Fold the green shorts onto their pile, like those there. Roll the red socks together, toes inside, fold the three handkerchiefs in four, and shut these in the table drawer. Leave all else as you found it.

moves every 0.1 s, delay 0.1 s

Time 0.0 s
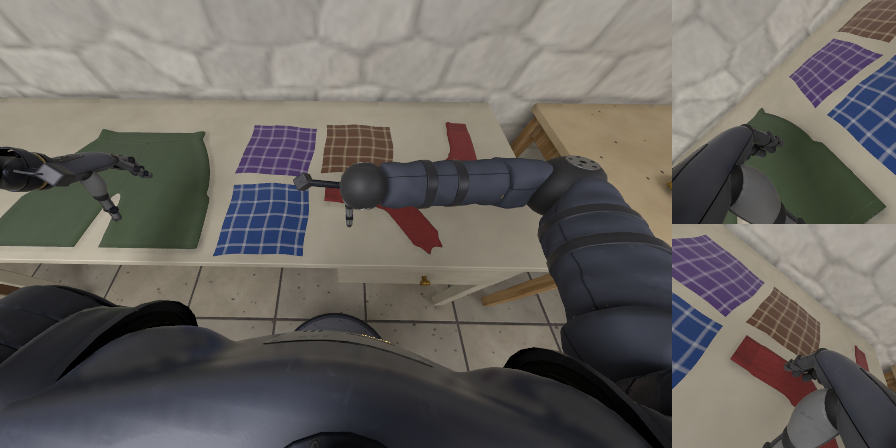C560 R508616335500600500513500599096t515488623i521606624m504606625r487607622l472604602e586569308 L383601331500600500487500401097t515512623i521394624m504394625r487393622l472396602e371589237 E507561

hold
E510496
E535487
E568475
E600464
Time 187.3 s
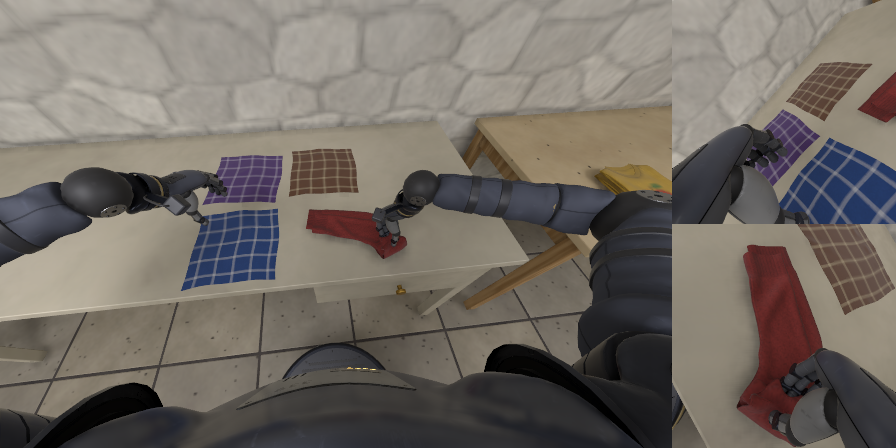C554 R537639337520593468452538579014t515532624i521561625m504561625r487561622l472563609e610568301 L423605342504599514474514405070t515496624i521411625m504411625r488411622l473410609e360554253 E495555

R500500500511500507500t500499500m500502500
R499501501511500507500t500497500i500504500m500504500r501504500l500504500
R499501501509500506500
R500500500508500505500t500496500i500503500m500504500r500503500l500504500
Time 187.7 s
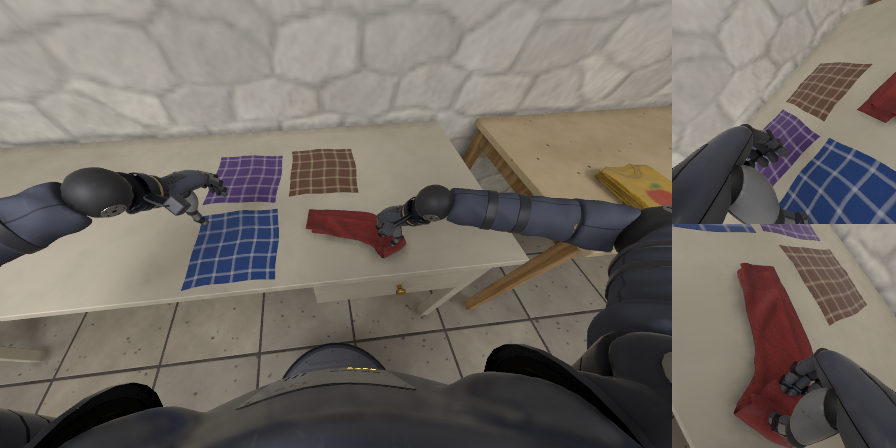C554 R536639338509598485449518584020t515529624i521565625m504565625r488565622l472567609e617569293 L423605342504599514474514405070t515496624i521411625m504411625r488411622l473410609e360554253 E495555

R500500501508500505500i500503500m500503500r500503500
R499501501507500504500t500496500i500504500m500504500r500504500l500504500
R499501502506500504500t500497500m500503500
R499501501505500504500t500496500i500503500m500503500r500503500l500503500
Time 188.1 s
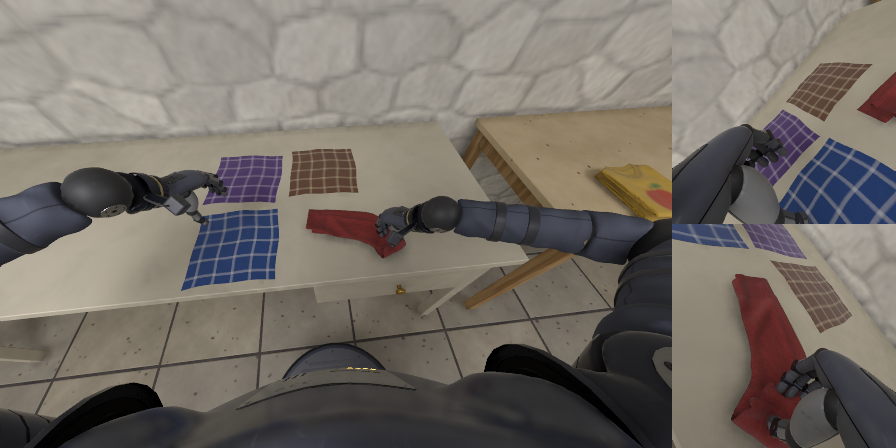C554 R536639339503600496448505585029t515525624i521569625m504569625r488569622l472571609e619570289 L423605342504599514474514405070t515496624i521411625m504411625r488411622l473410609e360554253 E495555

R500496500506500504500m500502500l500503500
R501492498507499504500t500496500i500503500m500503500r500503500l500503500
R502490497507498504500
R502489497507498505500t500497500i500503500m500503500r500503500l500503500
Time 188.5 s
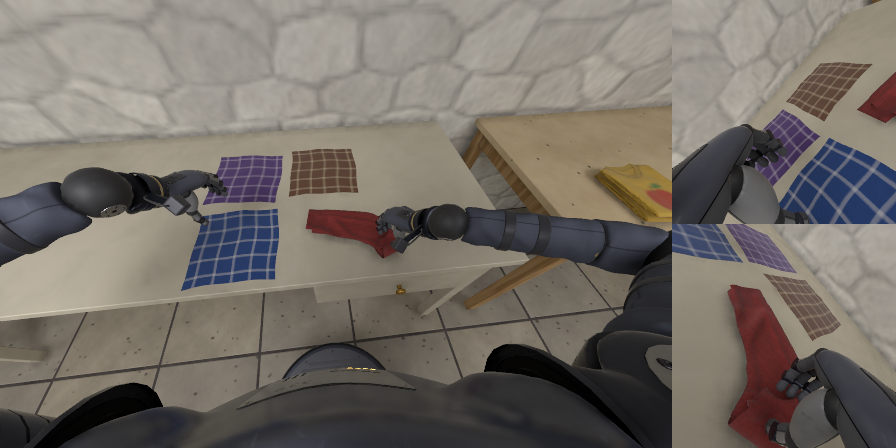C554 R536636339497600505447494584036t515521624i521572625m504572625r488573622l472575609e622570285 L423605342504599514474514405070t515496624i521411625m504411625r488411622l473410609e360554253 E495555

R502489497507499505500
R502490497507499504500
R501494498504499503500
hold
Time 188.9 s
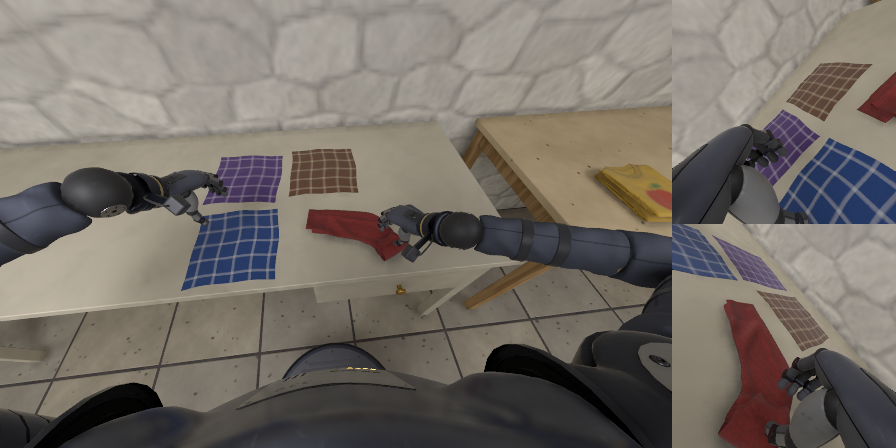C554 R536632338491599514446483582040t514519624i521574625m504574625r488575622l472577610e625568279 L423605342504599514474514405070t515496624i521411625m504411625r488411622l473410609e360554253 E495555

hold
hold
hold
hold
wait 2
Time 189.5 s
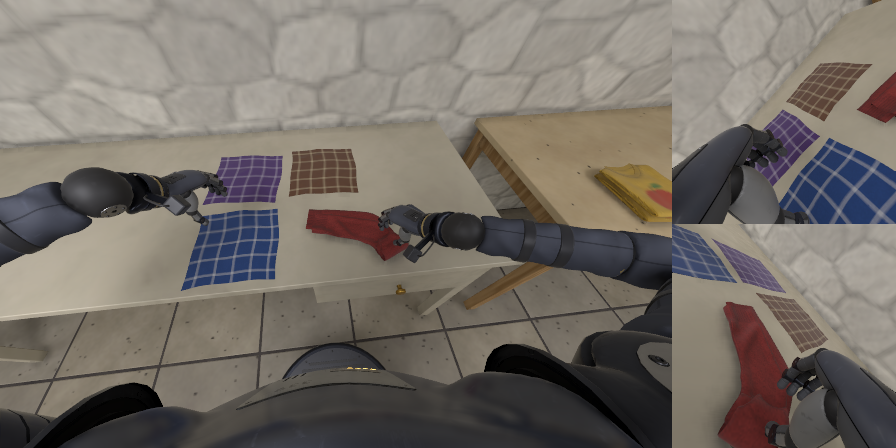C554 R536632338490599514446483582040t514519624i521574625m504574625r488575622l472577610e625568279 L423605342504599514474514405070t515496624i521411625m504411625r488411622l473410609e360554253 E495555

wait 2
R499502502498500498500t501502500i500499500m500498500r500498500l500499500
R498503504496500497500t501505500m500499500r500495500l500495500
R497503505495500497500t501516497i500493499m500496499
R497503505495500497500t500505500i500496500m500495500r500495500l500496500
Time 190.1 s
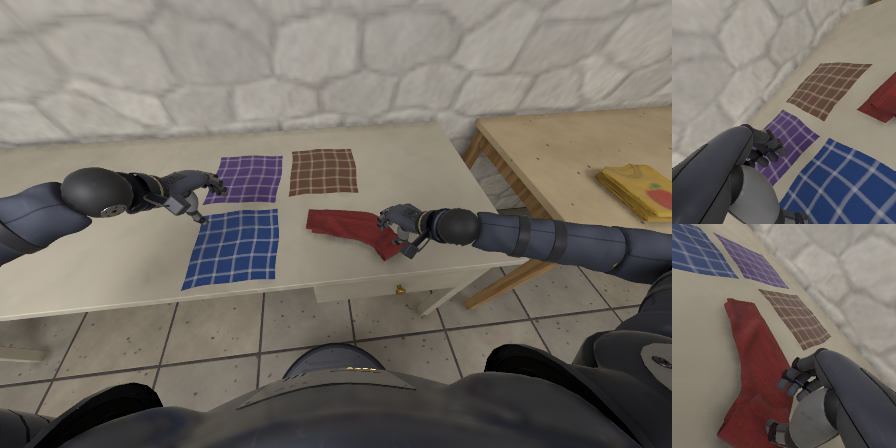C554 R535633339494599509446489583031t515526624i521571625m504572625r488570622l472573610e624569283 L423605342504599514474514405070t515496624i521411625m504411625r488411622l473410609e360554253 E495555

R498503505495500496500t500501500i500497500l500496500
R498503505495500496500t500499502i500498501m500496501r500495500l500495500e494497513
R498503505495500497500t500502501i500497501m500495500l501495500
R498504505495500497500t500503500i500496500m500495500r500495500l501495500
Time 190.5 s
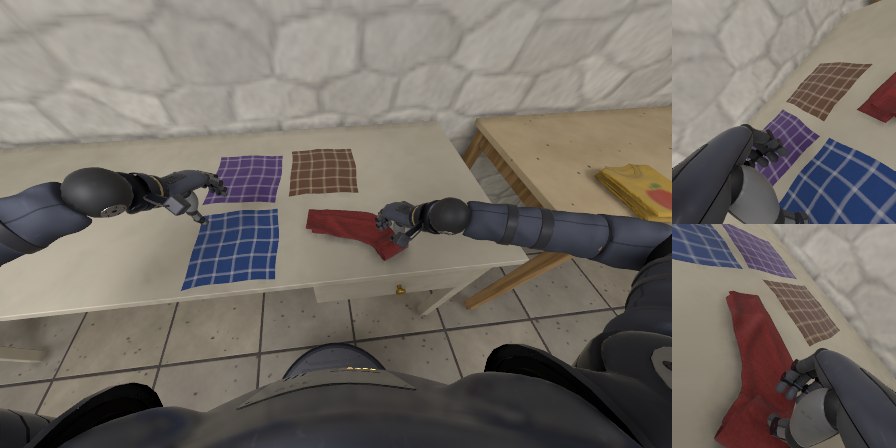C554 R535635341499600502445498584023t515529625i521567626m504566626r488565622l472567610e621568288 L423604342504599514474514405070t515496624i521411625m504411625r488411622l473410609e360554253 E495555

R498504505495500496500t500504500i500494500m500495500
R498503505495500496500t500507498i500496499m500498499r500495500l500496500
R497503505495500497500t501518494i499491497m500496498r500496500l500496500
R497504505496500497500t500501500i500499500m500499500r500496500l500496500
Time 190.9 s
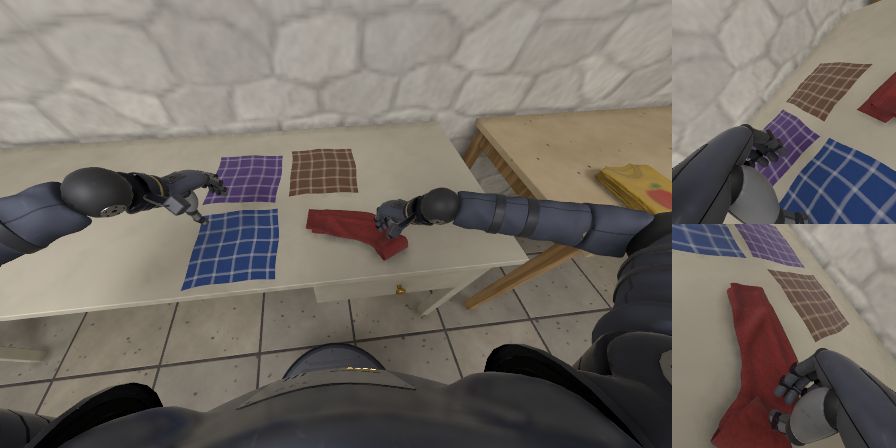C554 R534636343504600494445507583007t516538622i521560624m504561624r488560622l473562610e617568293 L423604342504599514474514405070t515496624i521411625m504411625r488411622l473410609e360554253 E495555

R499509503497500498500t501508498i500495499m500497500r500497500l500497500
R500513501t502516493i500490497m500494498
R500512499t500496501i500502500m500501500
R500509500t500502500i500498500m500499500r500498500l500498500
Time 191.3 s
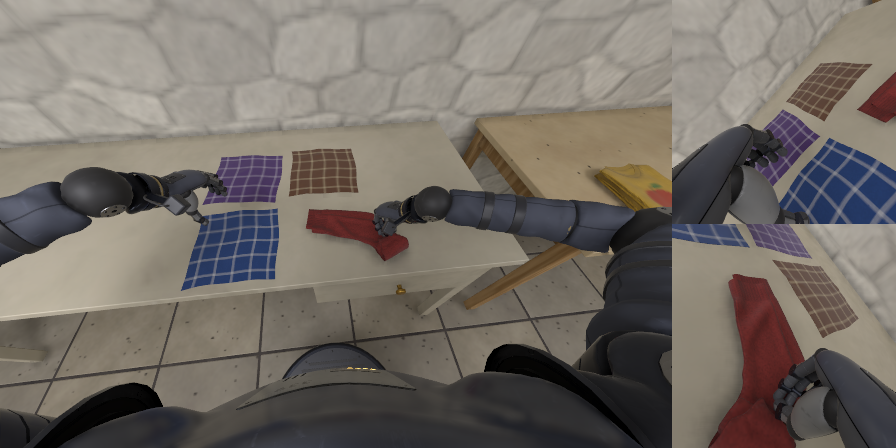C554 R533641344506599491445511583000t516546620i521557624m504557624r488557622l473559610e615570295 L423604342504599514474514405070t515496624i521411625m504411625r488411622l473410609e360554253 E495555

R500507500t499490504i500502502m500501502r500502500l500502500
R500505500t500499500i500500501m500499500r500499500l500499500
R501502498t501508497i500496498m500497499r500498500l500497500
R503501496t501510497i500496498r500496500
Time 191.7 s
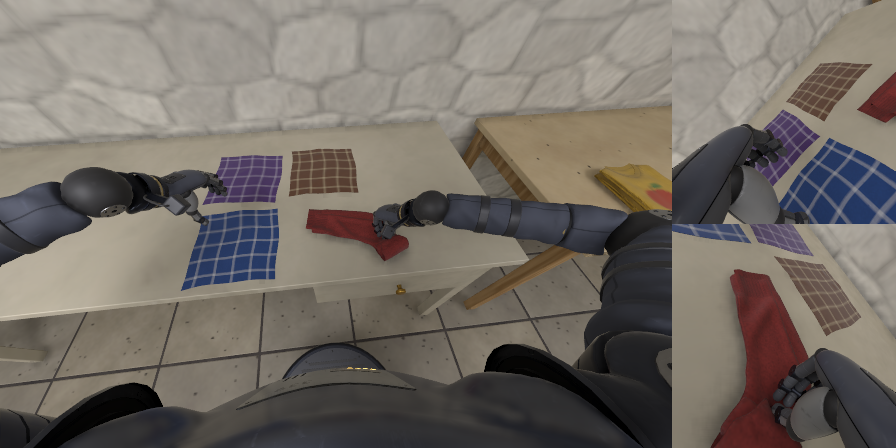C554 R534643344506599491445510583000t516543622i521556624m504557624r488556622l472558610e615571295 L423604342504599514474514405070t515496624i521411625m504411625r488411622l473410609e360554253 E495555

R504501495t500504499i500498499
R504500495t500500501i500499500
R504500495t500498501i499500500m500501501
R504500495t500497501i500501500
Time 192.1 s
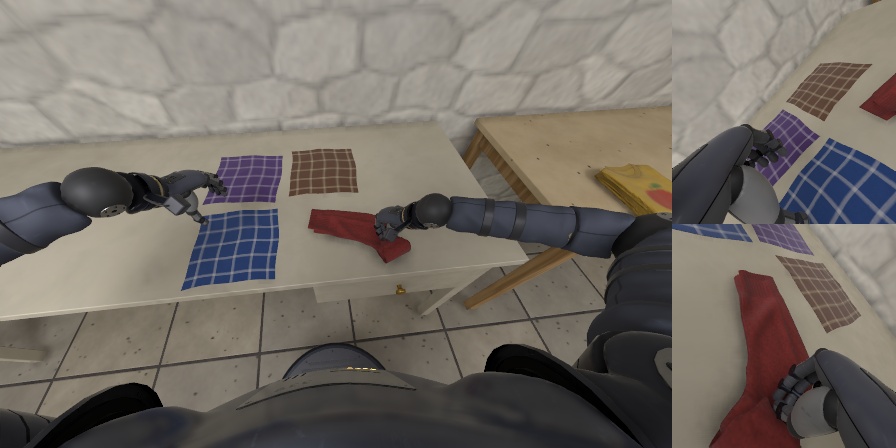C554 R535643342506599491445510583000t515544622i521556624m504555624r488553622l472556610e617571293 L423604342504599514474514405070t515496624i521411625m504411625r488411622l473410609e360554253 E495555

R504501494t500496501i500501501l500499500
R504501494
R505500493t500497501
R506501492i500501500
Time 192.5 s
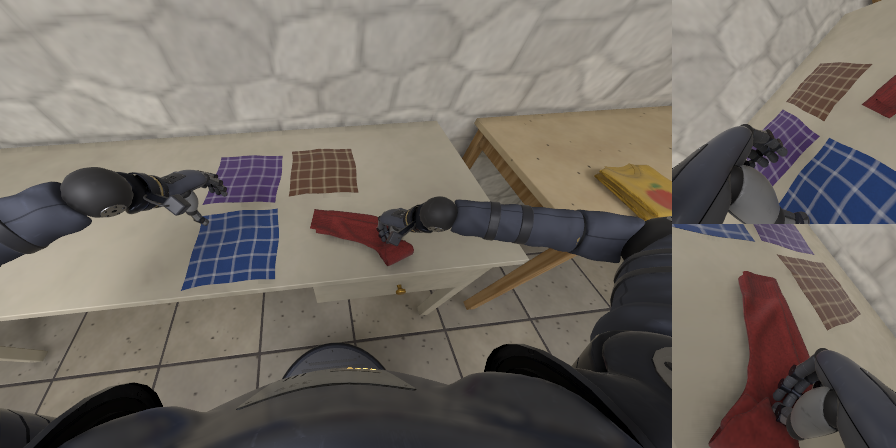C554 R537643339506599491445510583001t515541623i521557625m504556625r488553622l472555610e618570290 L423604342504599514474514405070t515496624i521411625m504411625r488411622l473410609e360554253 E495555

R506501492t500498501
R505501493
R505501492
R506501492t500499500
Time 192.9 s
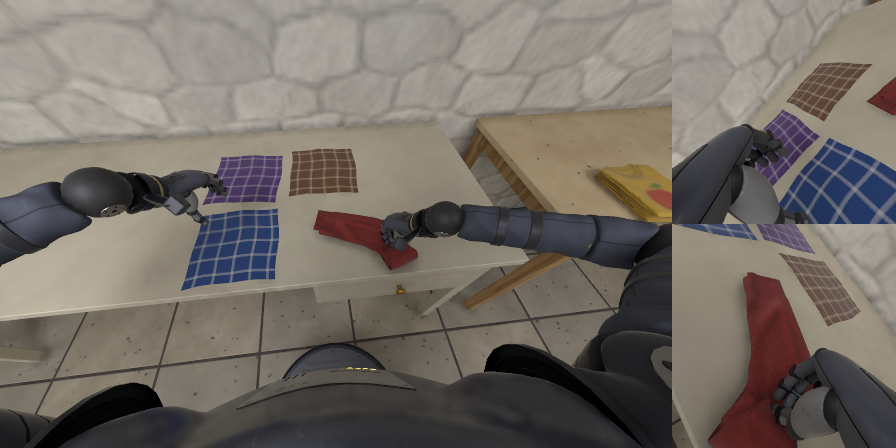C554 R539643336506599491445510583003t515539624i521558625m504556625r488553622l472555610e621569287 L423604342504599514474514405070t515496624i521411625m504411625r488411622l473410609e360554253 E495555

R507501492
R507501491
R506501491
R506501491
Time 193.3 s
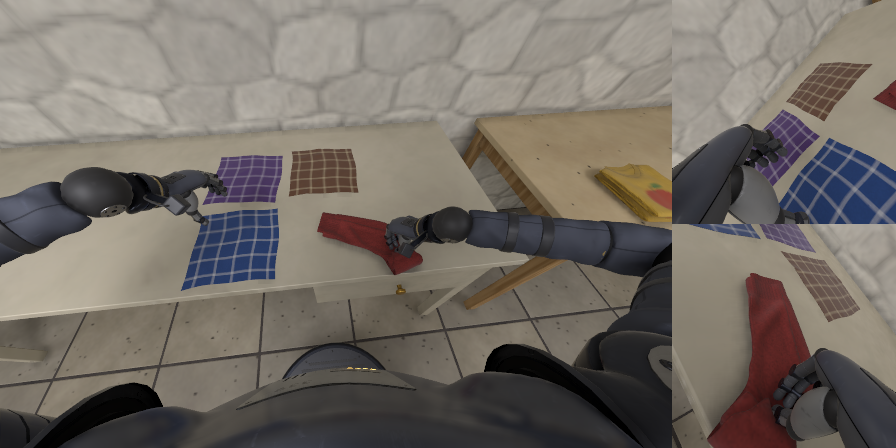C554 R542643332506599491445510583004t515538624i521558625m504556625r488553622l472555610e623568284 L423604342504599514474514405070t515496624i521411625m504411625r488411622l473410609e360554253 E495555

R507501491
R507501492
R506501492
R506501491
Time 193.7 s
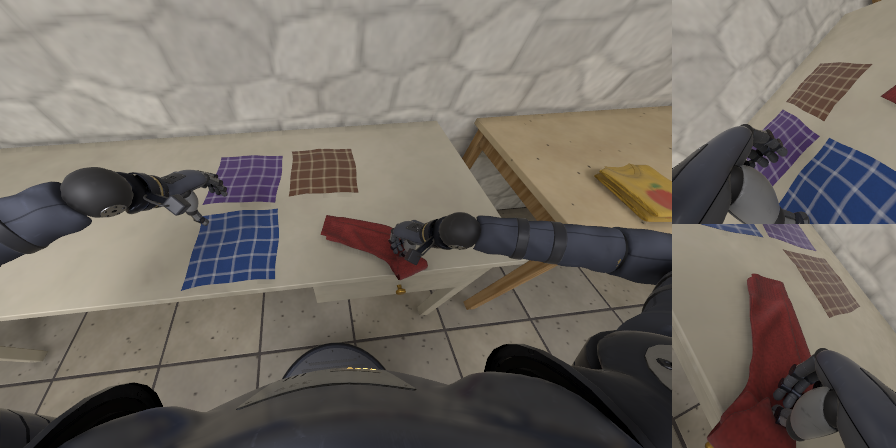C554 R545643329506599491446510583004t515538624i521558625m504556625r488553622l472555610e625567280 L423604342504599514474514405070t515496624i521411625m504411625r488411622l473410609e360554253 E495555

R506501491
R506501492
R506501492
R506501492
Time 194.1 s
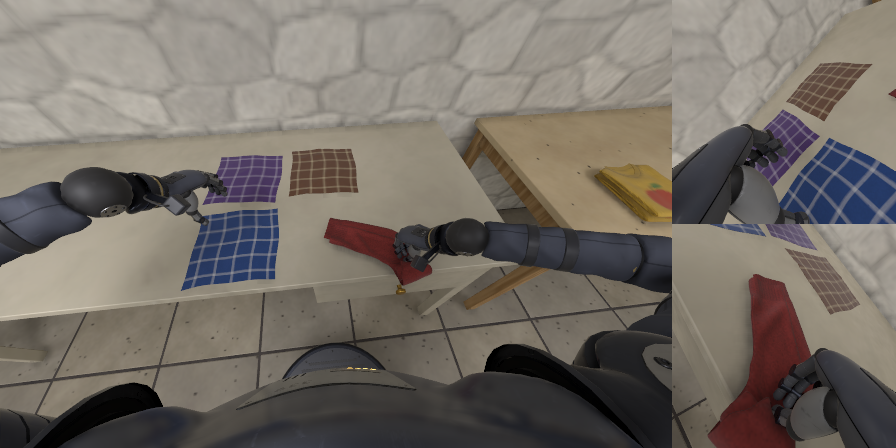C554 R547643325505599491445510583004t515538624i521558625m504556625r488553622l472555610e627566278 L423604342504599514474514405070t515496624i521411625m504411625r488411622l473410609e360554253 E495555

R506501492
R505501493
R505501493
R505501494
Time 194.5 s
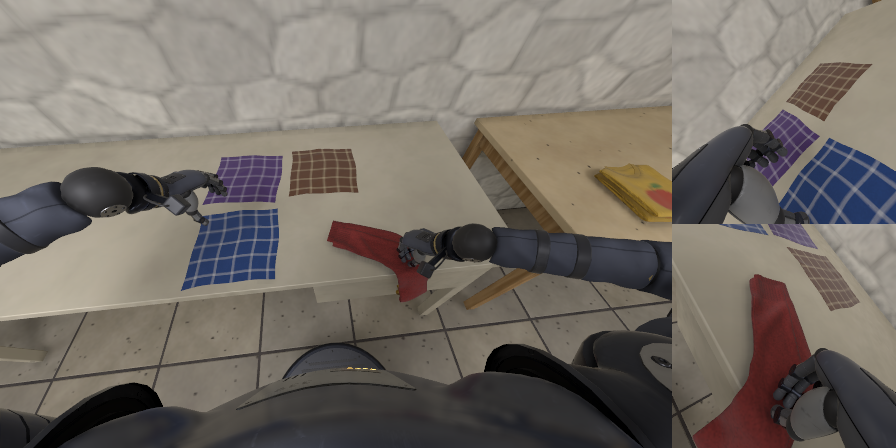C554 R549643322506599491445510583004t515538624i521558625m504556625r488553622l472555610e628565274 L423604342504599514474514405070t515496624i521411625m504411625r488411622l473410609e360554253 E495555

R505501494
R505501494
R504501495
R504501495
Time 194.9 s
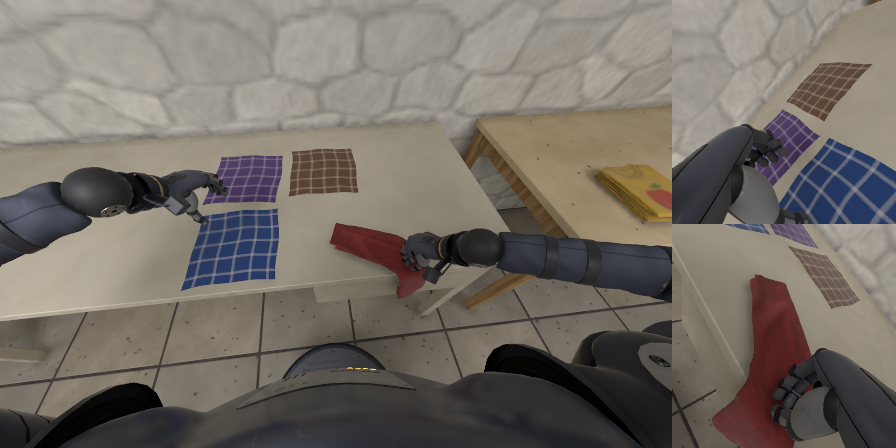C554 R551643319506599491445510583004t515538624i521558625m504556625r488553622l472555610e630563271 L423604342504599514474514405070t515496624i521411625m504411625r488411622l473410609e360554253 E495555

R504501496
R503501496
hold
hold
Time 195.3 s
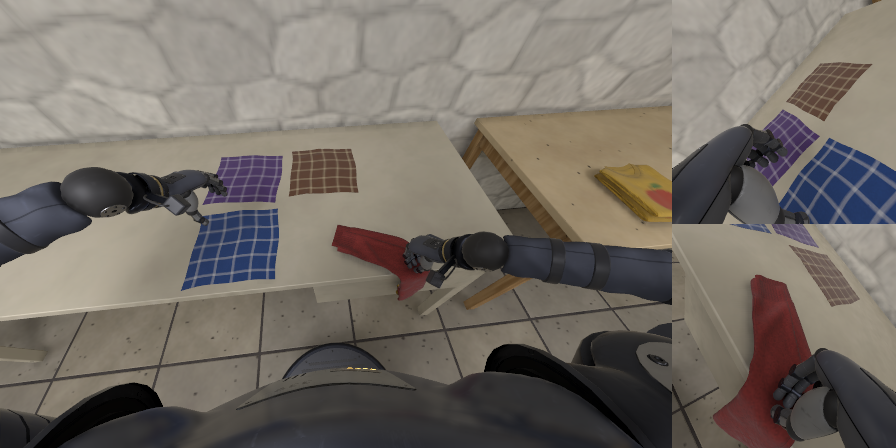C554 R552643318506599491445510583004t515538624i521558625m504556625r488553622l472555610e630562269 L423604342504599514474514405070t515496624i521411625m504411625r488411622l473410609e360554253 E495555

hold
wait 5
R502501501
R505501501
R507501501
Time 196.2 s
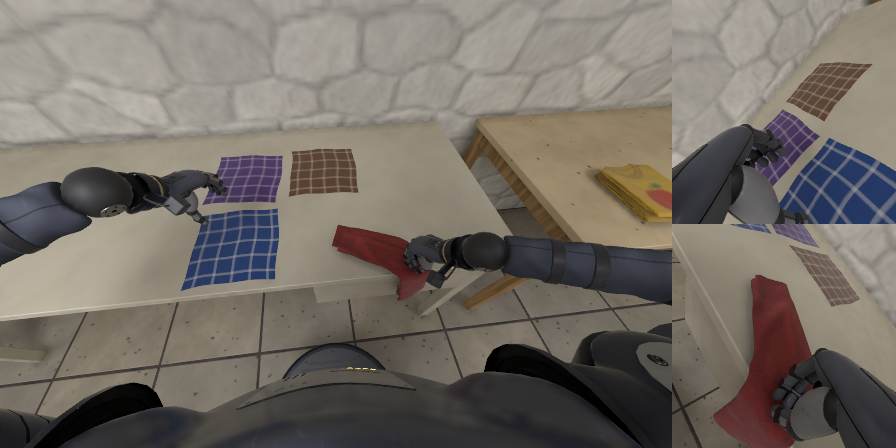C554 R552643318505599491445510583004t515538624i521558625m504556625r488553622l472555610e631562269 L423604342504599514474514405070t515496624i521411625m504411625r488411622l473410609e360554253 E495555

R508501501m500501501
R509501502
R509501502
R510501502
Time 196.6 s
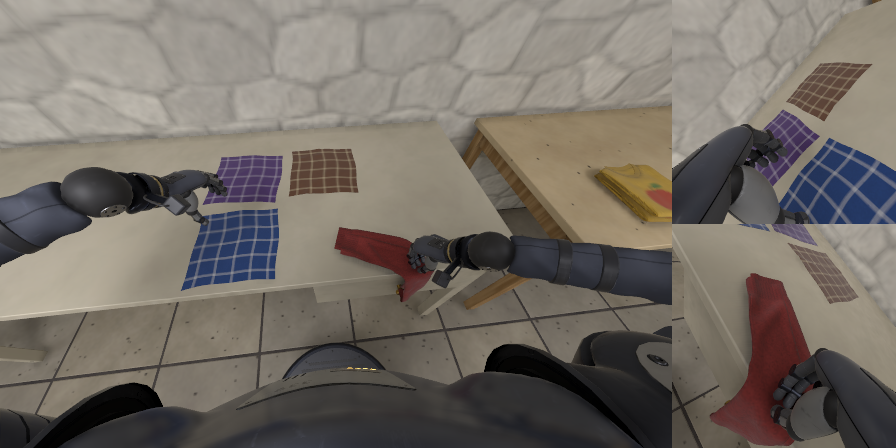C554 R556643318505599491445510583004t515538624i521558625m504556625r488553622l472555610e632560266 L423604342504599514474514405070t515496624i521411625m504411625r488411622l473410609e360554253 E495555

R511501502
R510501502
R510501502
R509501502
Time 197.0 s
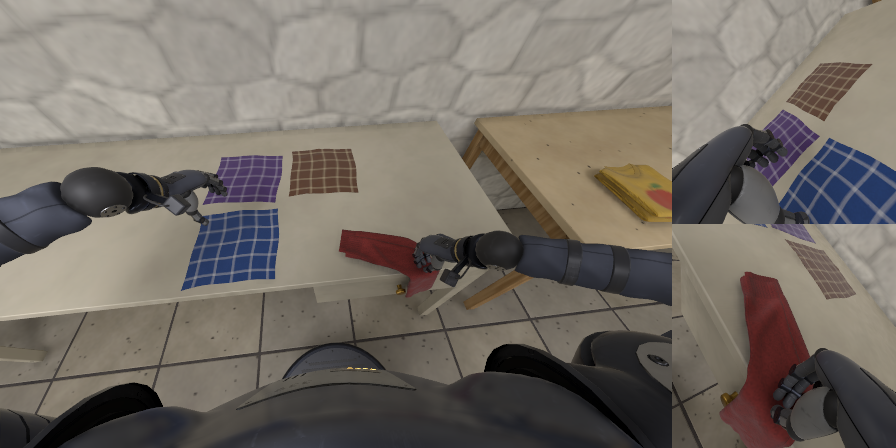C554 R560643318506599491445510583004t515538624i521558625m504556625r488553622l472555610e633558264 L423604342504599514474514405070t515496624i521411625m504411625r488411622l473410609e360554253 E495555

R508501502
R508501502
R507501502
hold
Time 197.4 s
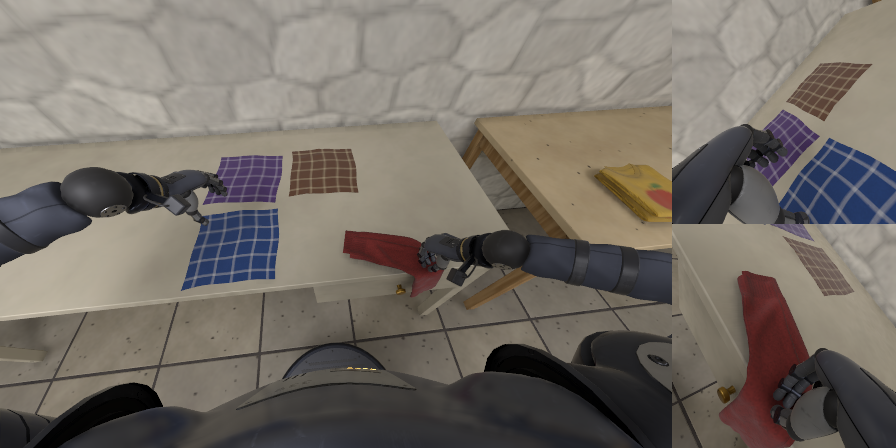C554 R563643319506599491445510583004t515538624i521558625m504556625r488553622l472555610e633557262 L423604342504599514474514405070t515496624i521411625m504411625r488411622l473410609e360554253 E495555

hold
hold
hold
hold
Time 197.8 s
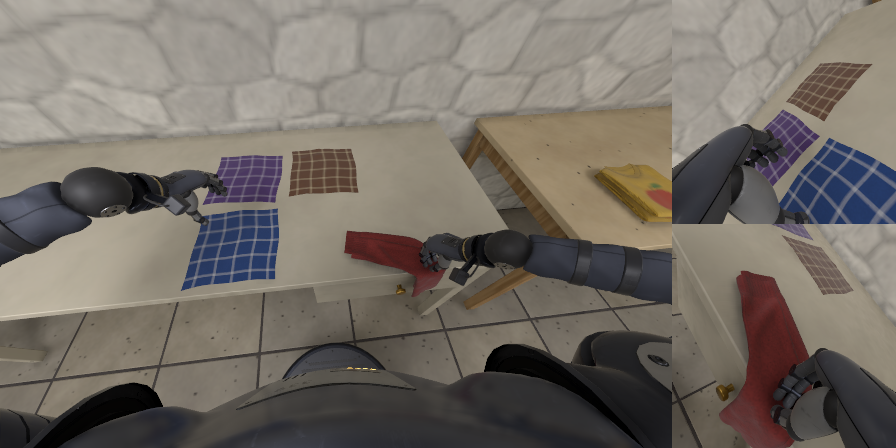C554 R563643319505599491445510583004t515538624i521557625m504556625r488553622l472555610e633557262 L423604342504599514474514405070t515496624i521411625m504411625r488411622l473410609e360554253 E495555

hold
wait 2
L510504495501506499500t500499500i500501500r500502500l500501500
L521508489502512499500t500493500i500504500m500502500r500505500l500504500
L526509487503514498500t500497500m500503500r500503500l499502500
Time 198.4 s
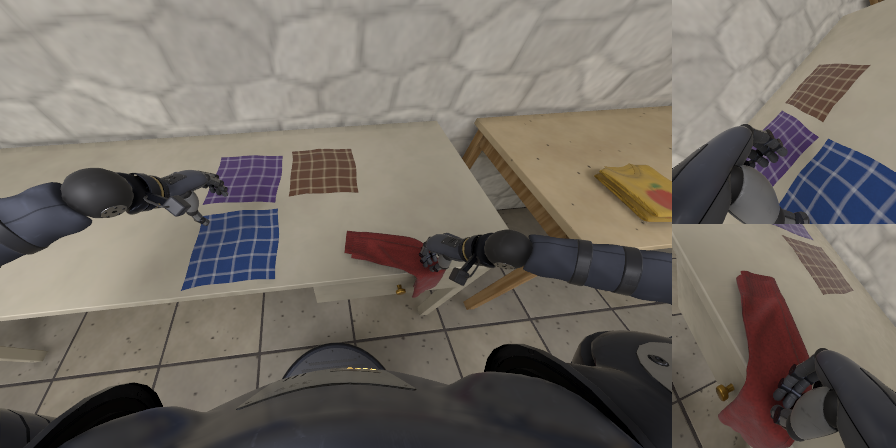C554 R563643319506599491445510583004t515538624i521557625m504556625r488553622l472555610e633557262 L426606340506599514468515407069t515495624i521412625m504411625r488412622l473412609e360554253 E495555

L526509488503514498500t500495500i500504500r500505500l499503499
L527510488503514498500t501484499i500509500m500506500r500504500
L528511488503514498500t500496500i500505500r500505500l499499499
L529511489503514498500t500498500i500504500m500505500r500504500l500502499
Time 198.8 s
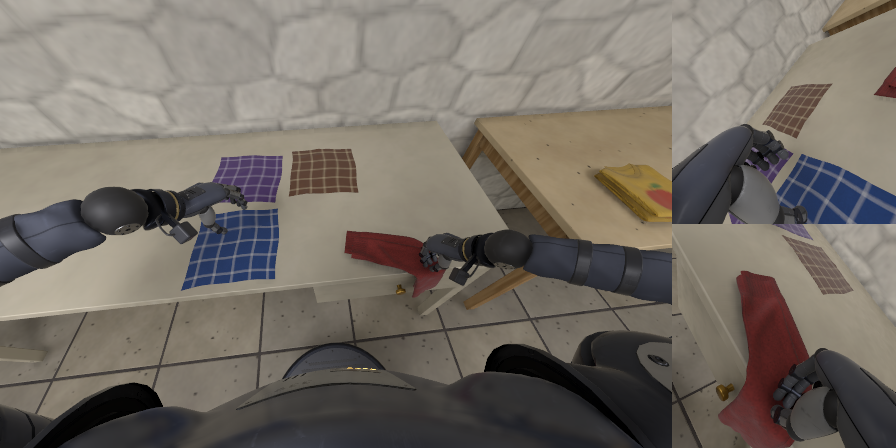C554 R563643319506599491445510583004t515538624i521557625m504556625r488553622l472555610e633557262 L438610335511598517450521416050t516483624i521420625m504416625r488418622l473417609e360557254 E495555

L530511490503515498500t499500500i500504500m500505500r500505500l500504500
L530512490503514498500m500505500r500504500l500504500
L531512490502514498500t500496500i500505500m500505500r500505500l500505500
L532512491502513498500t500496500i500504500m500505500r500505500
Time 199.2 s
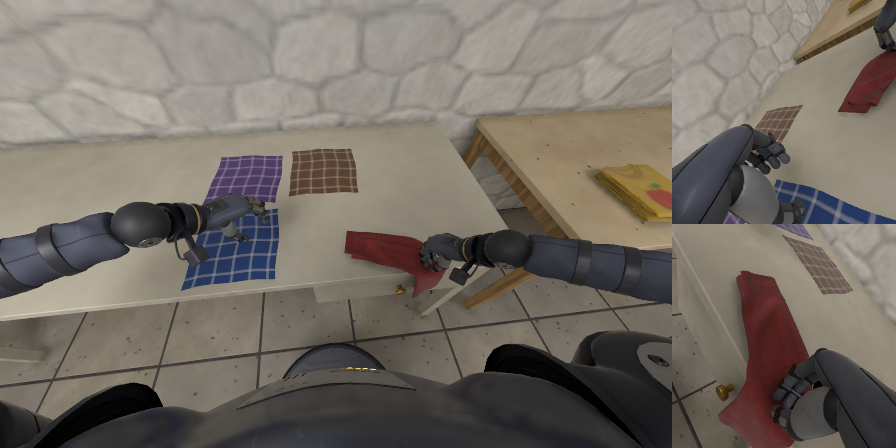C554 R563643319506599491445510583004t515538624i521557625m504556625r488553622l472555610e633557262 L451615330518597518434526430045t515483624i521425625m504423625r488423622l472420609e362560260 E495555

L534513492503512497500t500496500i500504500m500505500r500505500l500504500e508511520
L536514491503510496500t500496500i500504500m500505500r500505500l500505500e510513521
L537513492503509496500t500496500i500504500m500505500r500505500l500505500e512518521
L537513492502509496500t500496500i500504500m500505500r500505500l500505500
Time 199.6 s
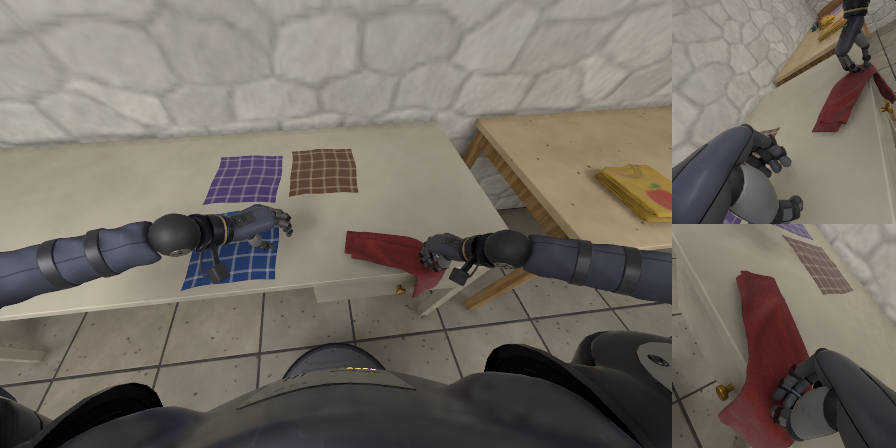C554 R563643319506599491445510583004t515538624i521557625m504556625r488553622l472555610e633557262 L466621326526595519424532443034t515478624i521430625m504429625r488430622l472427609e367567269 E495555

L537514493502508496500t500496500i500504500m500505500r500505500l500505500
L538514494503508496500t500496500i500504500m500505500r500505500l500505500
L538514495503508496500t500496500i500504500m500505500r500505500l500505500
L538513496503508496500t500496500i500504500m500505500r500505500l500505500
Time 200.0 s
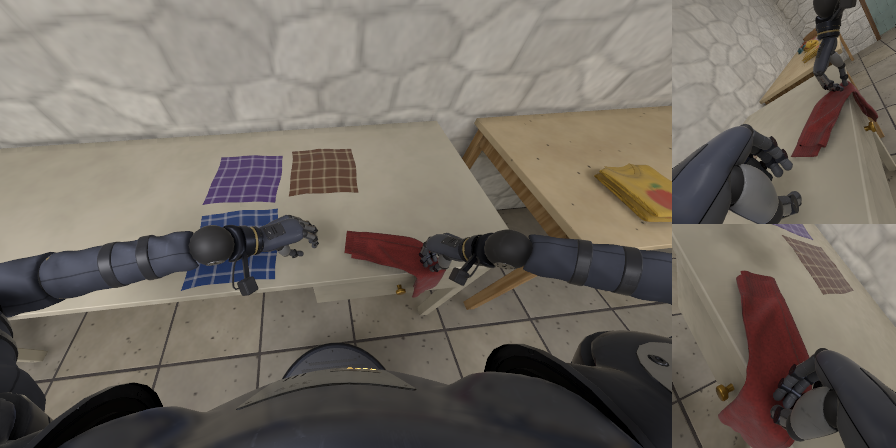C554 R563643319506599491445510583004t515538624i521557625m504556625r488553622l472555610e633557262 L483626323534592518419538455023t515473624i521435625m504436625r488436622l472433609e375578278 E495555

L535513496502507497500t500495500i500505500m500504500l500504500
L522508497501504498500t500495500
Lt500498500i500501500
Lt500491498i500505499m500503499
